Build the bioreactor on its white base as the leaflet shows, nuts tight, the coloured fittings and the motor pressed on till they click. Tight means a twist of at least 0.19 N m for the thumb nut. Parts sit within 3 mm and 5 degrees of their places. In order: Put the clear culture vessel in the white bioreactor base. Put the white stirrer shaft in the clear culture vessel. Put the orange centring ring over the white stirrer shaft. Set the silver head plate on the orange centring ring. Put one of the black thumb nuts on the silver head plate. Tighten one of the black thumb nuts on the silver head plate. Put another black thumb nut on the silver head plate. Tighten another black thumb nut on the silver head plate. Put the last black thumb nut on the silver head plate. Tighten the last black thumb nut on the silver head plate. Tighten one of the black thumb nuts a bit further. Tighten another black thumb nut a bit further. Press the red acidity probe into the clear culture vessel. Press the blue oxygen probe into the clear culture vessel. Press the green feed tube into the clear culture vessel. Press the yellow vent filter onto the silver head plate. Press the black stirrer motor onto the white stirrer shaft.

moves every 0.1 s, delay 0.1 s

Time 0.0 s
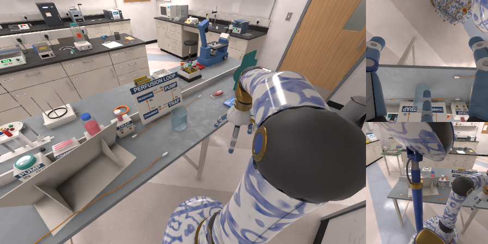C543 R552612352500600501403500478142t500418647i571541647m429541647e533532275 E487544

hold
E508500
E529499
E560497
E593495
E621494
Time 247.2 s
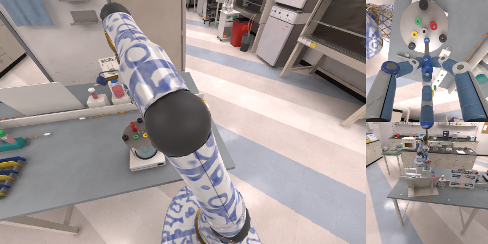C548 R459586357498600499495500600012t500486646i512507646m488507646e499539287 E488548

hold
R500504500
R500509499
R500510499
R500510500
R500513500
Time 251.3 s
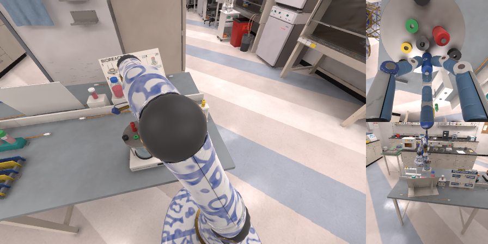C548 R459613357499600500493500600018t500483646i514508646m485509646e498539285 E488548

R511470509500499500500t500494500i505503500m495503500
R521474519500496500500t500493501i507504501m493504501
R531487529499493500500
R538501535499491500500t500497500
R540510537500491499500
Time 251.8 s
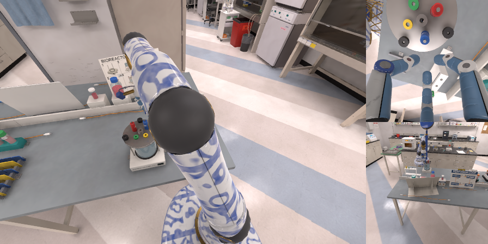C548 R470603366498600499486501599032t500476647i520512647m479512647e500540292 E488548

R541512537501491499500
R540513537501490500500
R540513537501490500500e500512529
R540513537501491499500
R540514536501491499500
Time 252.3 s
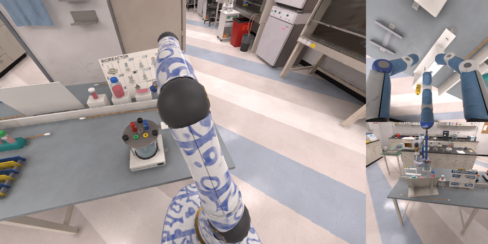C548 R492609386499600499468501595034t500475646i521512647m479513647e501546308 E488548

R540514536501491500500
R540514536501491500500
R538518535501490500500
R535523532501490500500
R524525522
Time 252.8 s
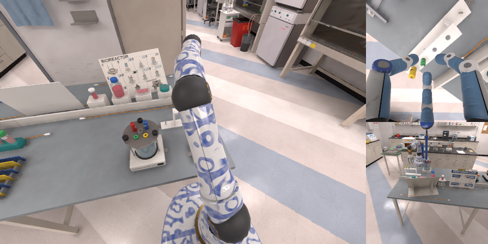C548 R513618406500600499452501588034t500475646i521512647m479513647e509557327 E488548

R512523512
R504514504
hold
hold
hold
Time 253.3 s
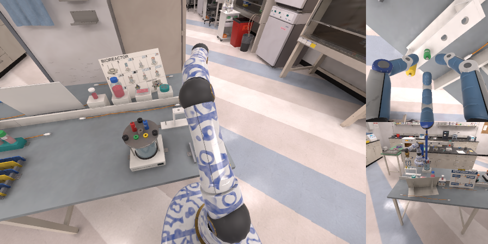C548 R518626410500600500449500586034t500475646i521512647m479513647e510560330 E488548

R500500500
hold
R500502500t500502500i498499500m502498500
R500510500t500503499i495497498m504497498
R500519500500499499500t500509497i487493495m512493495e494506503
R500523500t500501500i498498499m502499499e493507503
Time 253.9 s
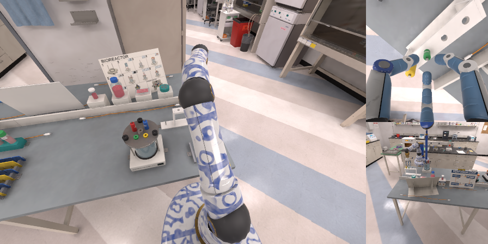C548 R518629411500600500449500586027t500478646i518511646m481511646e509561330 E488548

R499521500500500500500t500505498i493496497m507496497e496505503
R500513500t500497502i506503503m495503503
hold
hold
hold
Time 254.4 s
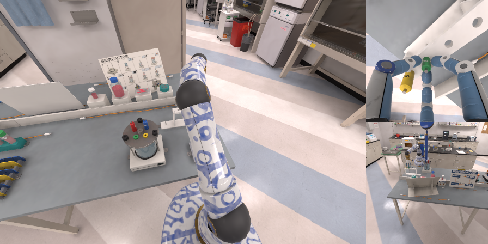C548 R518636411500600500449500586025t500479646i517510646m483510646e508562331 E488548

Rt500505500i496498500m504498500
Rt500505500
Rt500505500i495497500
Rt500505500i495497500m504497500
Rt500505500i495497500m504498500
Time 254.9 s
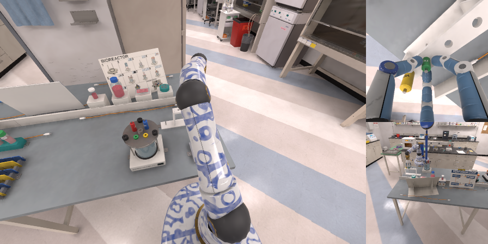C548 R518636411500600500449500586017t500484647i514508647m486508646e508562331 E488548

Rt500505500i495497500m504498500
Rt500504498i493496497m506497497
Rt500513492i482490488m517490489
Rt500521486i473484478m527484479
Rt500523485i471483476m528483477
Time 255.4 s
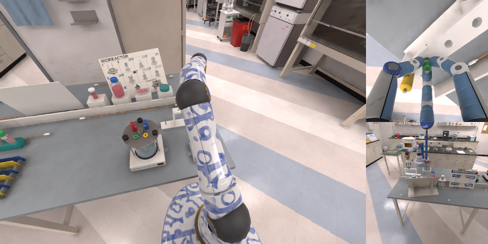C548 R518636411500600500449500586010t500487646i511506647m488507646e508562331 E488548

Ri472484477m528484478
hold
hold
R500487500t500522487
R500472500
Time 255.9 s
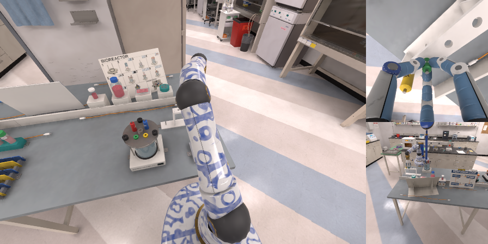C548 R518636411500600500449500586009t500488646i510506646m488507646e508562331 E488548

R500458500
R499450500
R498448497
R493451493499501500500
R482461482499505500500
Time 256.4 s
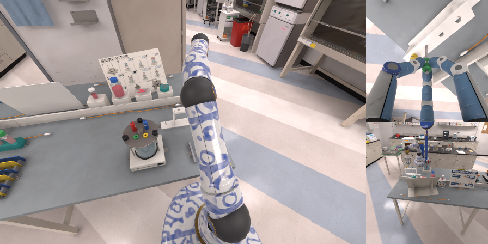C548 R517611410500600500449500586009t500488646i510506646m488507646e512558329 E488548

R471472471500508500500
R465477465500508500500e481477466
R465478465499508500500
R465479466499508500500
R465479465500509500500
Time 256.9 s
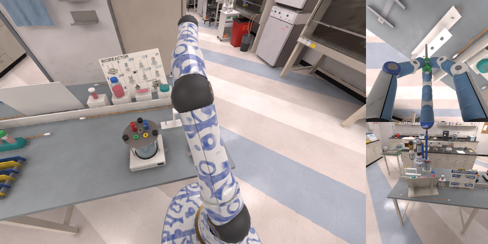C548 R501597394500600500461500592009t500488646i510506646m488507646e504547312 E488548

R464478464500509501500
R465479465499508501500
R466479466499508500500
R465479466499508500500
R465480465499508500500
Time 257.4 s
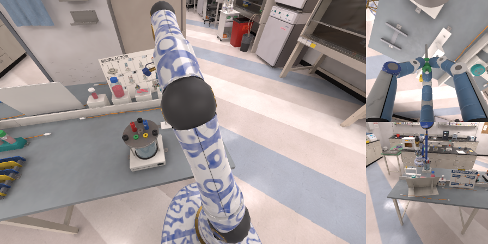C548 R480584373500600501478499598009t500488646i510506646m488507646e503540297 E488548

R465481465499509500500m527483478
R464484464499509500500e494497481
R463487464499508501500
R462492463500508501500
R464499464500508500500
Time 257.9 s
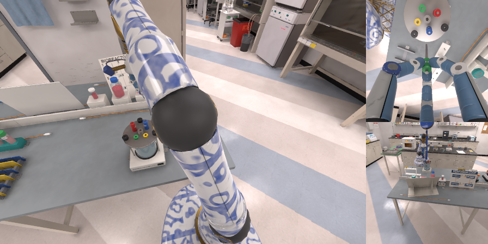C548 R460577353499600501494499600009t500488646i510506646m488507646e501538286 E488548

R470512469499507500500
R477525477499505501500
R488530488
R497527496500501500500
R500516500
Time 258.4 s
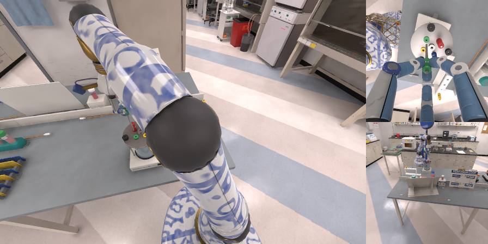C548 R450589343500600501502500600009t500488646i510506646m488507646e501537281 E488548

hold
hold
hold
hold
R501504500
R501509500500500501500
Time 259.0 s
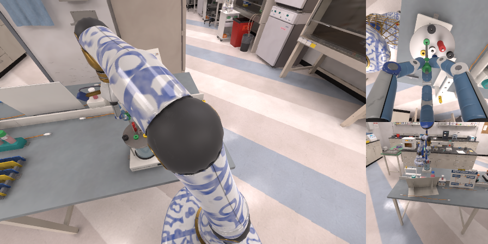C548 R450590343500600501502499600009t500488646i510506646m488507646e502537280 E488548

R500510500
R500510500
R500511500
R501513500
R501519500
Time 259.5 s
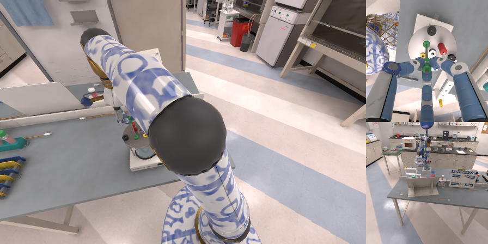C548 R450596343499600500502500600009t500488646i510506646m488507646e502536280 E488548

R500526500
R500529500e494502498
R501530500
R501529500
R501526500500500500500
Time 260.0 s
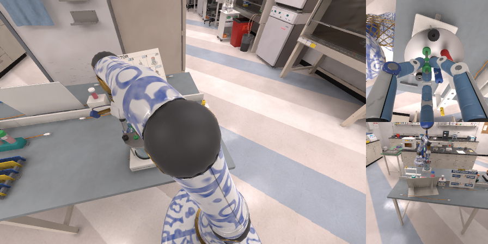C548 R450611343499600500502500600009t500488646i510506646m488507646e500537280 E488548

R500519500
R500513500
R501509500
R501511500
R501511501
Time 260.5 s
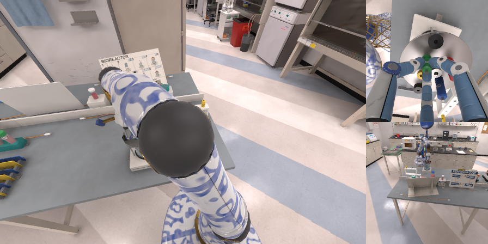C548 R450618343498600500502500600009t500488646i510506646m489506645e498538280 E488548

R501510501
R501507501
R501503501
R501500501
R501498501
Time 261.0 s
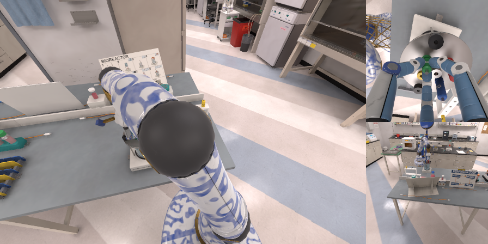C548 R450618343499600500502500600009t500488646i510506646m489506645e499538280 E488548

R501498501
R501498501
hold
hold
R501500500
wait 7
R501499500t500516491i480488486m520488487
R501498501500499500500t500505498i494496497m506496497
R501498501500498500500t500499500i501500500m499500500
R501496501t500499500i501501500m499501500
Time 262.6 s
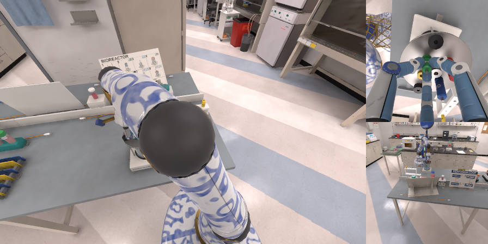C548 R450617343499600500501500600011t500486646i511506646m488507646e499538280 E488548

R501486500500500500500t500499499i501501499m499501499
R502474501500502500500t500499499i501501499m499501499
R506465505t500495499i506503499m495503500
R512465511t500489500i510506500m490506501
R524478521i509505501m492505501
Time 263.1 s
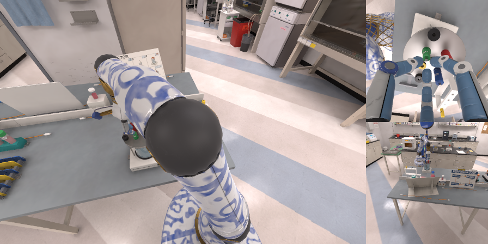C548 R452605345499600500502500600021t500481646i515509645m484509645e502536280 E488548

R534492530t500494501
R539499535m498501501
R539501535
R540503534
R540505534
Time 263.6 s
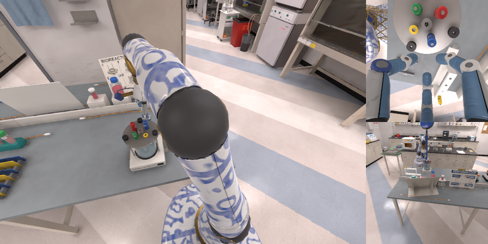C548 R471602361499600500502500600037t500473647i522513646m477513647e504537288 E488548

R539506534e494507520
R539508534
R539508534
R539508534
R539509534
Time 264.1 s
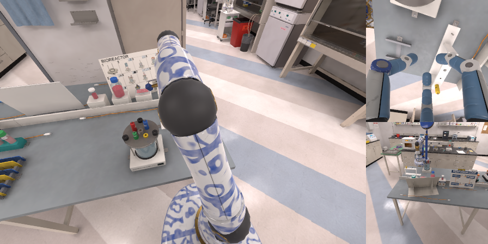C548 R494606382499600499502501600037t500473647i523513646m477513647e502542301 E488548

R539509534
R539508534
R539509534
R539509534
R538510534
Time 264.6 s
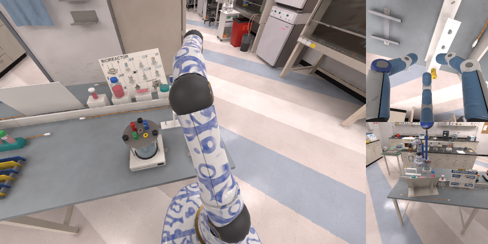C548 R514611398499600499502501600037t500473647i523513646m477513647e508552320 E488548

R537515532
R534520529e515526531
R523522520
R511521510
R504513503
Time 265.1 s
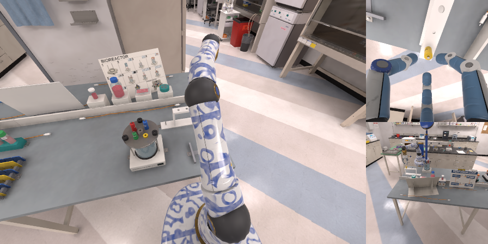C548 R530621413499600499502501600037t500473647i523513646m477513647e514563334 E488548

hold
hold
R499499500
hold
hold
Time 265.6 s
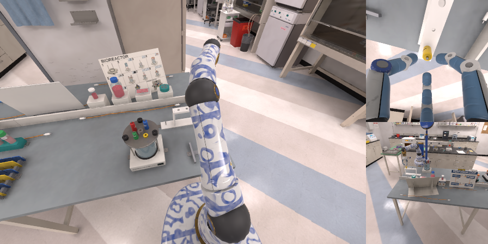C548 R531623413499600500502500600037t500473647i523513646m477513647e514563334 E488548

R500506500t500503500i498499500m502499500
R500514501t500504499i495497499m506497498
R500519501499500499500t500502500i498499500m502499500
R500520500
R500519499500500500500
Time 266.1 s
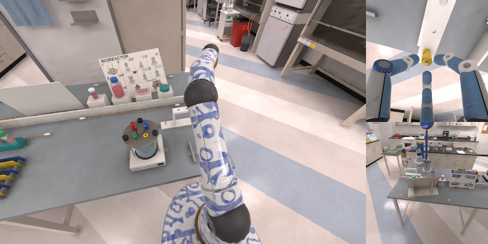C548 R531631413500600499502501600031t500476647i520512646m480512647e513564335 E488548

R500516499
R500509500
hold
hold
hold
Rt500505500i496498500m505497500
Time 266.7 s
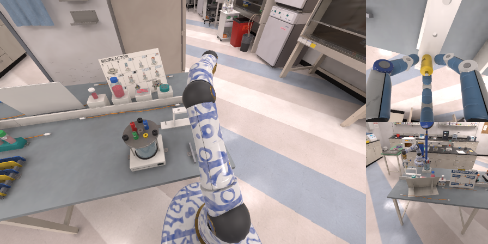C548 R530634413500600499502501600031t500476647i520512646m480512647e512565335 E488548

hold
Rt500505500i496498500m505497500
Rt500505500i496498500m505497500
Rt500505500i496498500m505497500
Rt500505500i496497500m505497499
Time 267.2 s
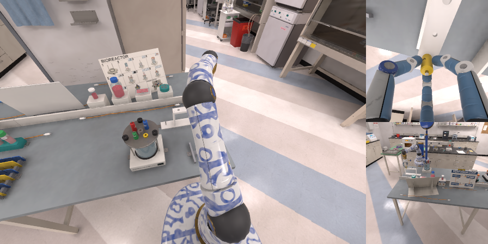C548 R530634413500600499502501600018t500483647i515509647m486508648e512565335 E488548

Rt500505498i494496497m507496496
Rt500514492i483490489m518489488
Rt500522486i473484480m528484479
Rt500524485i472484478m529483477
Rt500523486i472484479m528483478
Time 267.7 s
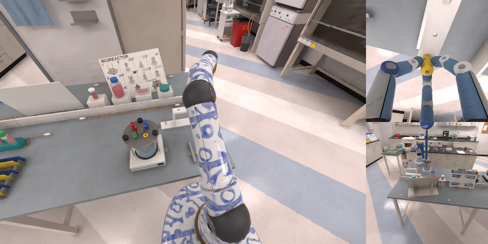C548 R530634413500600499502501600014t500485646i513508646m488508646e512565335 E488548

Rt500522487
hold
hold
R500487500
R498474497
R487470486500502500500
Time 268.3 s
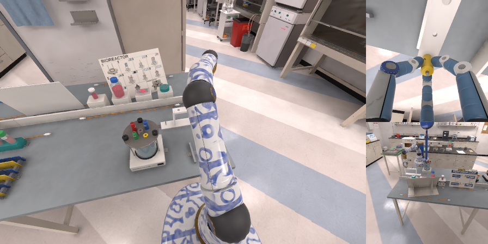C548 R530629413500600500502500600014t500485646i513508646m488508646e513563334 E488548

R474473475500503500500
R466477468500504500500
R464480465499504500500e481476464
R464481465499504500500e483478464
R463482465499504500500e488480464
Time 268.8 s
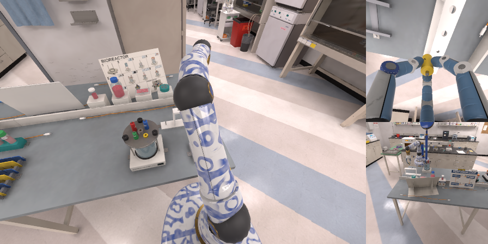C548 R515618399500600500508500600014t500485646i513508646m488508646e504550316 E488548

R464482464499504500500e492481464
R463482464499504500500e495483465
R463482464499504500500e498485466
R463482464499505500500
R463482464499505500500
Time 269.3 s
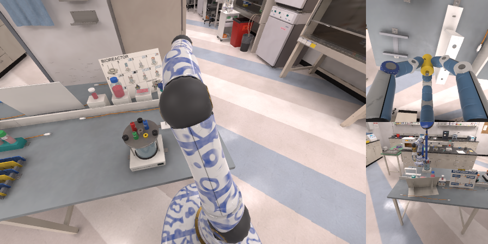C548 R496608379500600501516499599014t500485646i513508646m488508646e502540296 E488548

R463483464499504500500
R464483464499504500500
R464482465499504501500
R463483465499504501500
R463486464499504500500
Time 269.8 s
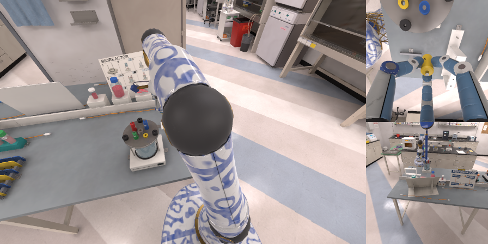C548 R476599360499600501524500597014t500485646i513508646m488508646e507535284 E488548

R464496465499504500500
R469506469499504500500
R481517481
R493522493
R499515499
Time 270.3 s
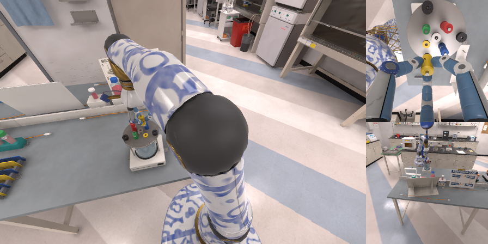C548 R461601345500600500530500595014t500485646i513508646m488508646e507535279 E488548

hold
R501500500
Ri473483479
hold
hold
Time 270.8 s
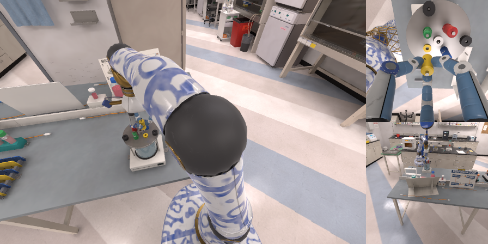C548 R461604345499600500530501595014t500485646i513508646m488508646e507535279 E488548

R500509500e496501498
R500517500500500501500e494502498
R500519500e496501500
R501516500
R501513500
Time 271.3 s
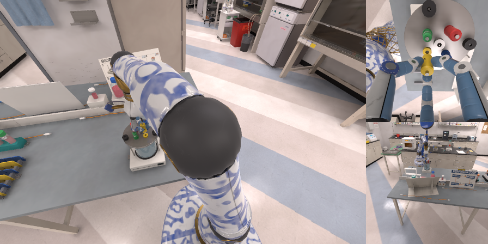C548 R461611345499600499530501595014t500485646i514508646m488508646e505535279 E488548

R500511500
R500510500
R500510500
R500510500
R501511500
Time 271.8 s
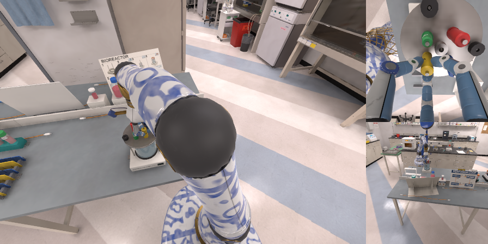C548 R460616346498600500530501595014t500485646i514508646m488507646e504536279 E488548

hold
hold
R500506501
R500503501
R501500500
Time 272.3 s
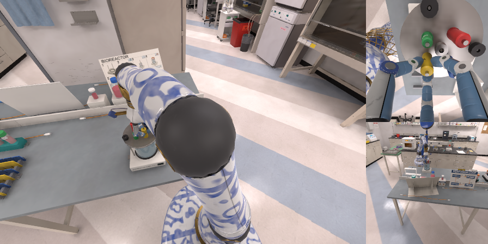C548 R460616346498600499530501595014t500485646i514508645m488507645e504536279 E488548

R501497500
hold
hold
hold
R501500500
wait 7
R501498500t500516491i479488487m521488486
R501497500500499500500t500505498i494496497m506496497
R501497500500498500500t500499500i501500500m499500500
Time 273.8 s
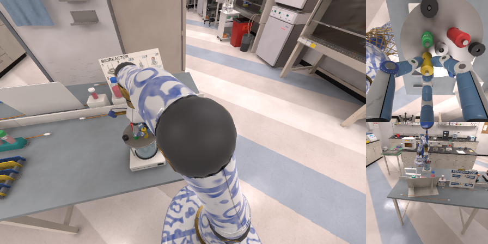C548 R461616345498600499530501595015t500484646i514508646m488507646e505535279 E488548

R501496500t500499500i501501500m499501500
R500484500500500500500t500499499i501501499m499501499
R502472500500502500500t500499499i501501499m499501499
R514469499500503500500t500494500i505503500m493504500
R529473498500504500500t500488501i510506501m488507501
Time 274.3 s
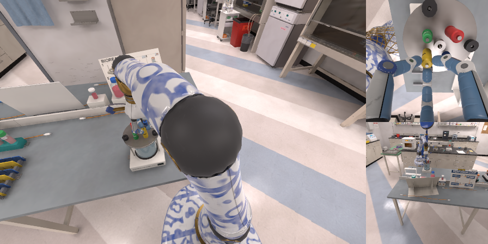C548 R462607345498600500530501595020t500481646i517509645m486509645e509534278 E488548

R543483497499505500500t500484501i514508501m484509501
R551493497499506499500t500486500i513507500m486508500
R555497497500507499500t500491500i509505500m490505500
R556498497500507499500
R557498496500506499500e553503496
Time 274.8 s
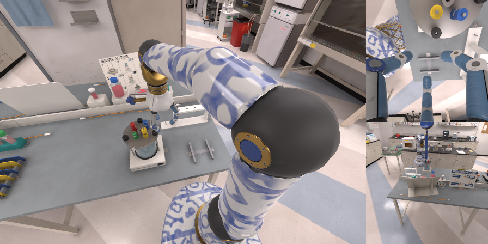C548 R487601344498600500540501592059t500462647i533519646m468519646e536531276 E488548

R556498497500506498500e550506494
R556498497499507498500e544508491
R556498496499507499500
R556498496500507499500
R556498496500507499500e529511484
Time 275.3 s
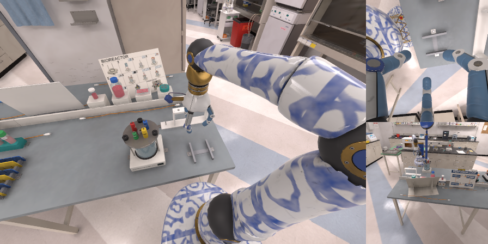C548 R517600342498600500551501586062t500461647i534519646m466519646e560536270 E488548

R555498497500506498500e525511484
R553498497500506498500e520510485
R545498497499506499500e514508487
R535499498499504499500e509505491
R519500499
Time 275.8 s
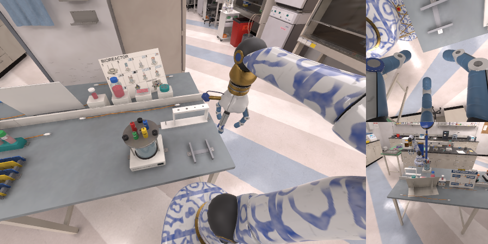C548 R544599340498600500561501580062t500461647i534519646m466519646e571541263 E488548

R506500500
hold
hold
hold
B500502500
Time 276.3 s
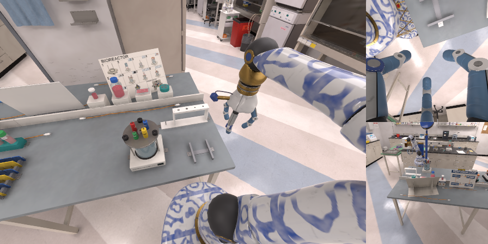C548 R548599340500600500561501579062t500461647i534519646m466519646e571541263 E488548

B500504500
B500507500
B500511500
B501514500
B501517500
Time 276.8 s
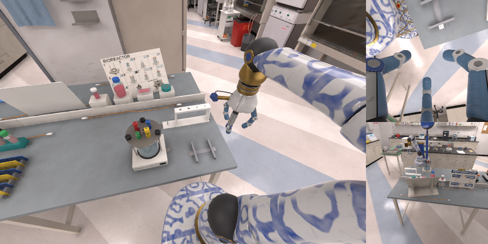C548 R548599340500600500561501579062t500461647i534519646m466519646e571541263 E488548

B500519501
B500522501
B501525500
B501529500
B501532501
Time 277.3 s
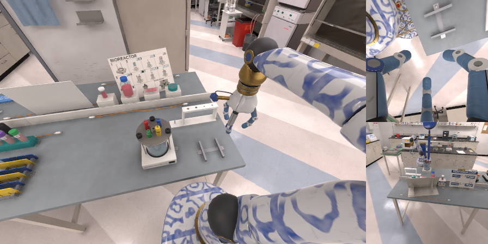C548 R548599340500600500561501579062t500461647i534519646m466519646e571541262 E488548

B501534501
B501536500
B501539500
B501541501
B501543501
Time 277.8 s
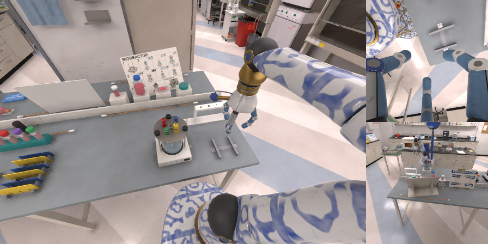C548 R548599340500600500561501579062t500461647i534519646m466519646e571541263 E488548

B501545500
B501547500
B501549501
B501551501
B501552501
